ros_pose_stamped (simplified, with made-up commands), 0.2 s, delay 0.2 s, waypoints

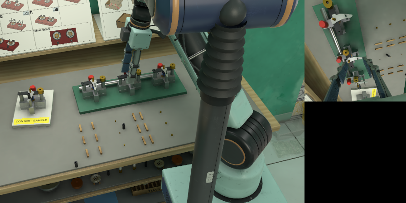R 539 162 108, -1 21 -98, -100 -7 0, 54. Camera -565 379 979, 72 -20 -66, -24 -97 2
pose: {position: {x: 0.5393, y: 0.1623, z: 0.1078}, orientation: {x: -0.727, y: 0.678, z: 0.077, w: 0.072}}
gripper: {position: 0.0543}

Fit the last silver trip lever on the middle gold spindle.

pose: {position: {x: 0.5392, y: 0.1613, z: 0.1038}, orientation: {x: -0.727, y: 0.678, z: 0.077, w: 0.072}}
gripper: {position: 0.0496}
